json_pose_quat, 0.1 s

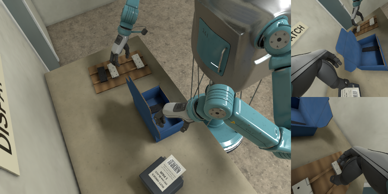R 470 -241 97, -1 -5 -100, 94 34 -2, 48, tips 15 15 125, 21 78 125, 4 78 125. L 474 246 228, 13 3 -99, -65 76 -6, 53, tips 15 -13 124, 21 -80 126, 4 -81 125. Base. Camera 654 541 902, -19 -54 -82, -89 45 -9
{"right": {"position": [0.470, -0.241, 0.097], "rotation": [0.009, 0.575, 0.818, -0.021], "gripper": 0.048, "thumb": [0.015, 0.015, 0.125], "index": [0.021, 0.078, 0.125], "middle": [0.004, 0.078, 0.125]}, "left": {"position": [0.474, 0.246, 0.228], "rotation": [0.068, -0.346, 0.936, -0.009], "gripper": 0.053, "thumb": [0.015, -0.013, 0.124], "index": [0.021, -0.080, 0.126], "middle": [0.004, -0.081, 0.125]}, "base": [0.000, 0.000, 0.000]}

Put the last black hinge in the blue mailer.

{"right": {"position": [0.499, -0.261, 0.093], "rotation": [-0.002, 0.640, 0.768, -0.023], "index": [0.021, 0.077, 0.125]}, "left": {"position": [0.474, 0.246, 0.227], "thumb": [0.015, -0.012, 0.124], "index": [0.021, -0.079, 0.126]}}
